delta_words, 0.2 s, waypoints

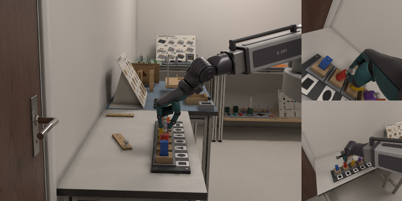R 58 382 1332, -5 100 2, -100 -5 3, 0, tips 15 35 121, 16 64 122, 7 32 71, -8 28 64, -17 31 56. Base. Camera 504, 0 22 98, 100 -2 0

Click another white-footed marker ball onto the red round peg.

R down 8 away 1 tipleft 1 open 1t501506498i501494499m500500500r500500499l500500502 B499500500
